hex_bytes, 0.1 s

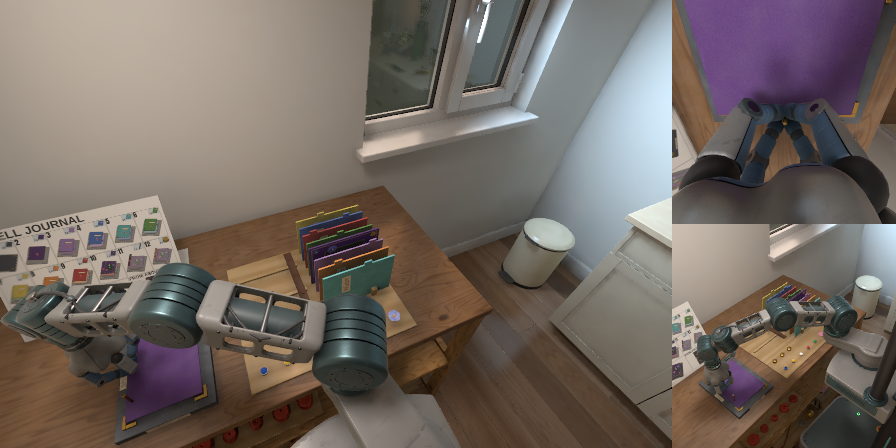R -486 730 293, 7 100 6, -38 8 -92, 0, tips 0 -8 156, 10 0 158, 0 10 157, -8 0 158. Base. Camera 796, 0 69 73, 100 0 0

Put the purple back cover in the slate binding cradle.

7FE804817800800800FFF800800800800800800800800800800800800800800800
